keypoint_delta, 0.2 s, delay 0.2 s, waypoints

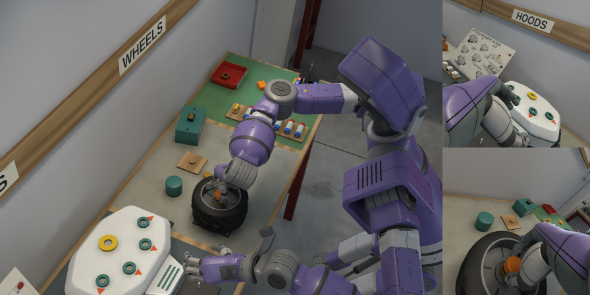R 82 1179 1004, 0 100 -1, -22 1 98, 26, tips 16 24 125, 23 65 126, 6 65 125, -10 43 56. L 28 1058 715, -37 57 73, 90 1 44, 53, tips 15 -13 124, 21 -81 125, 4 -81 125, -13 -81 122. Base. Camera 2149, 5 70 71, 100 -7 0

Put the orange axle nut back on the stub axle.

R501497499483500516517500489t501517496i498490497m501494498r500500500 L499500501498500498506501502t500500500i500500500m500501500r500499500 B500500500
